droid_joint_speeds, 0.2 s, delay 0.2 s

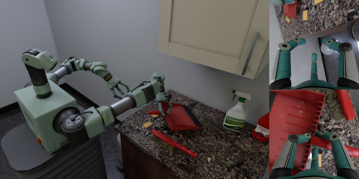R joints 95 11 -116 45 -137 134 26, 597 -269 70, -27 -51 -82, -71 67 -19, 3, tips 0 -8 143, 11 3 142, -5 7 142. L joints 89 34 -82 120 -132 80 -104, 505 19 143, 38 -45 -81, -92 -25 -30, 54, tips 0 35 147, 31 -18 146, -31 -18 146. Torso joints 389. Camera -151 -753 810, 60 60 -53, 70 -71 -2

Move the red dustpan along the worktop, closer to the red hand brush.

[-0.12, 0.07, 0.11, 0.06, -0.05, 0.01, 0.53, 0.84, 0.000, 0.000, 0.000, 0.000, 0.000, 0.000, 0.000, 0.000, 0.000, 0.00, 0.00, 0.00, 0.00, 0.00, 0.00, 0.00, 0.61, 0.000, 0.000, 0.000, 0.000, 0.000, 0.000, 0.000, 0.000, 0.000, 0.000]
